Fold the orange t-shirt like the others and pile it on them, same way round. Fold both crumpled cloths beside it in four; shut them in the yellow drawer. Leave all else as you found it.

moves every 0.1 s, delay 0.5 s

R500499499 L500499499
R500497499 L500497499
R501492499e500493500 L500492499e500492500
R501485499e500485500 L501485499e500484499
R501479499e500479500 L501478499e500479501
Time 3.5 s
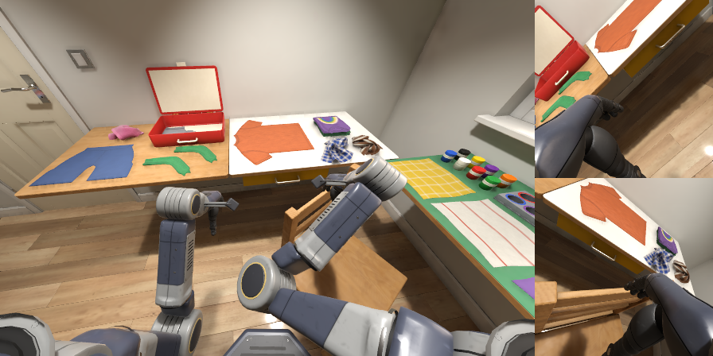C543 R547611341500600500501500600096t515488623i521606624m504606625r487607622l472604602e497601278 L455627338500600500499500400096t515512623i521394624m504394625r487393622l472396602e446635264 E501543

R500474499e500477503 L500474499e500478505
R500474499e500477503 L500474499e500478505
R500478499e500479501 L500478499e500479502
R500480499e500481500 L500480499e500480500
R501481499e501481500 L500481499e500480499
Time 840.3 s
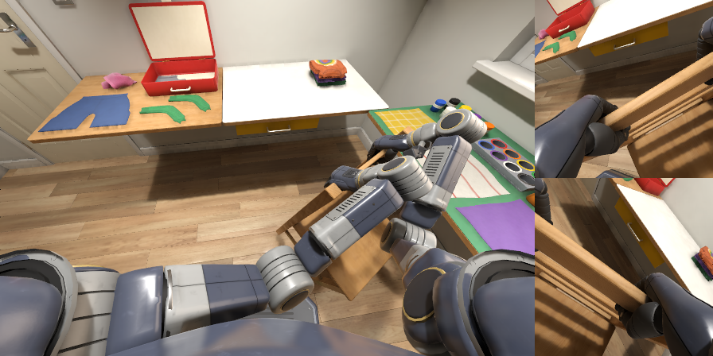C555 R593624353504600494439508579000t517553618i523560627m505548624r488553621l472565609e582614281 L558624326520598502559489420000t515444620i521435625m504441622r488440621l472429609e504601260 E500554

R488503509496501496500 L487506511498498499500
R487503509496501496500 L487506510498498499500
R488503509 L488506510498499499500
R488504509496501497500 L488506510498499499500
R489504508 L489507510498499499500
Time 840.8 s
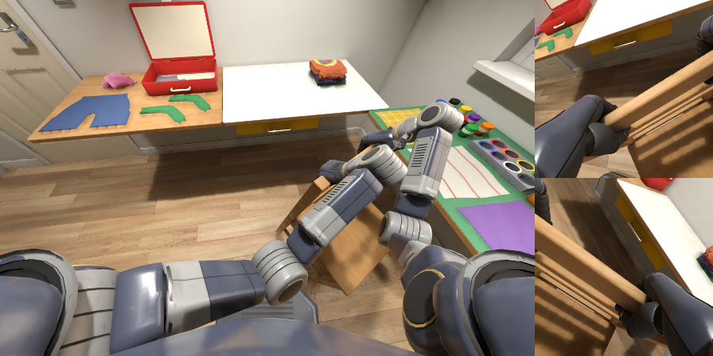C555 R587626360507599491439511579000t517553618i523560627m505548623r488553621l472565609e580612285 L553626333523597499558486420000t515444620i521436625m504441622r488441621l472429609e502603263 E500554

R489504507496501497500 L489507510498499499500t502479487l501502500
R490504506 L489507509498499499500
R490504506497501497500 L490507508
R490505505497501497500 L490507507498499499500
R490505504497501497500 L490507507
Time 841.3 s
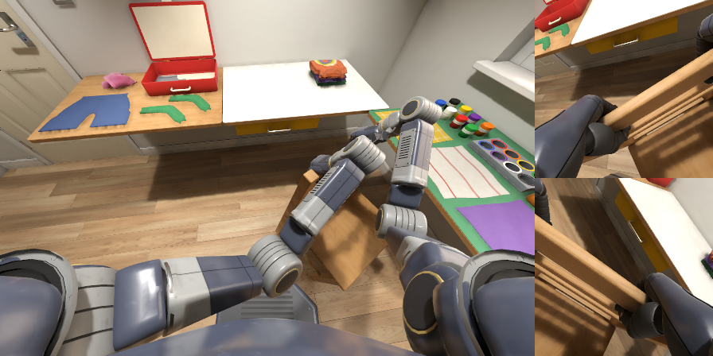C555 R582628368509599488439515578000t517553618i523560627m505548624r488553621l472565609e579609290 L547629340524597496558482421000t515444620i521436625m504441622r488441621l472429609e500604266 E500554

R491505504 L491507507498498499500
R492506504497501498500 L491508507
R492506503496501498500 L492508506499499499500
R492506503 L492508506498499499500
R492507502497501498500 L492508505498499499500
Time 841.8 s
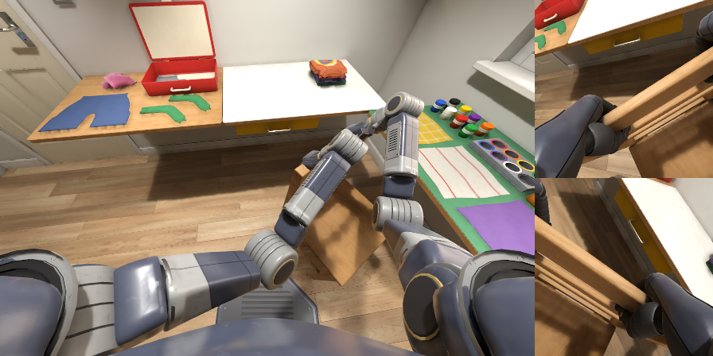C555 R577630374511598486440518578000t517553618i523560627m505548623r488553621l472565609e577606294 L542631346526596494558480421000t515444620i521436625m504441622r488441621l472430609e498604269 E500554

R493507501497501498500 L493508504
L495507501499499499500e494503505
hold
hold
R500505492
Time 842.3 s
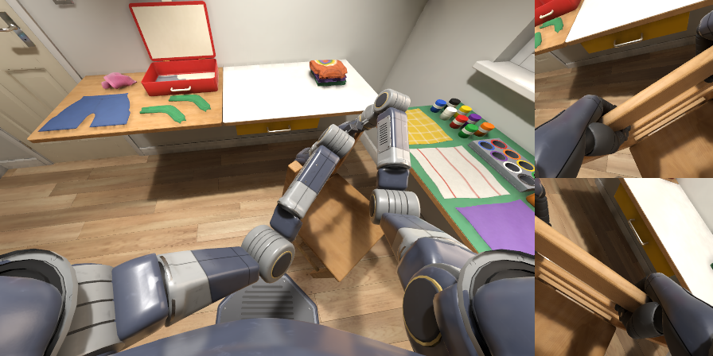C555 R573632380513598484440520577000t517553618i523560627m505548623r488553621l472565609e575603298 L538633352527596492558477421000t515444620i521436625m504441622r488442621l472430609e497604272 E500554

L500505496
R500504492 L499503496
R500502492 L499500496
R499500492 L498498497
R499498493 L497496498t501480488r500502500l501502500
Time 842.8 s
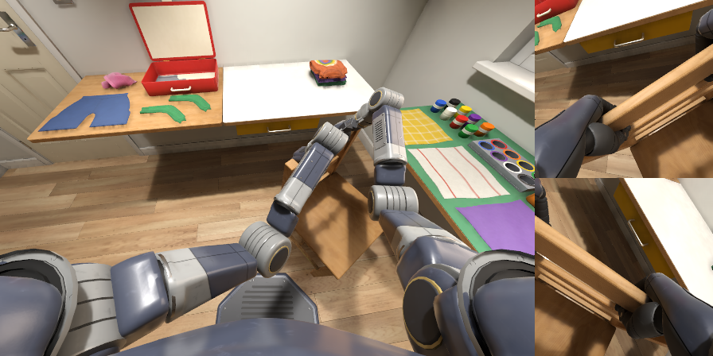C555 R571632382514598484440521577000t517553618i523559627m505548623r488553621l472565609e574601300 L537634354528596492557477421000t515444620i521437625m504441622r488442621l473430609e496604274 E500554

R498497494 L496495499
R497497495497502499500 L495494500
R496496496 L495494500
R496496496 L495493501
R496496497 L494493502
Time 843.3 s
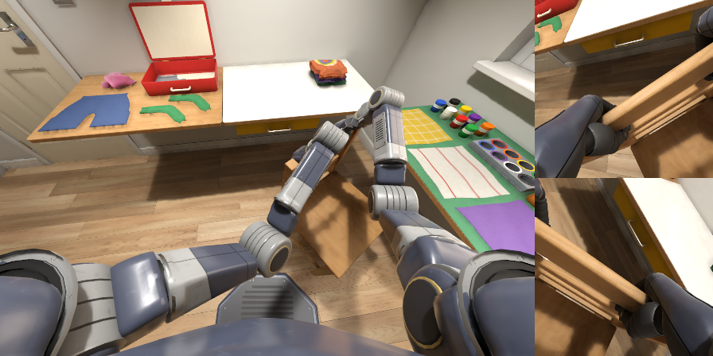C555 R571631382514598484440521577000t517553618i523560627m505548623r488553621l472565609e573601300 L537633354528596492557477421000t515444620i521436625m504441622r488442621l473430609e495604274 E500554

R496496498 L494493503
R495496499 L493494504
R494496500 L492493505
R494496501 L492493506
R494496502 L492493506
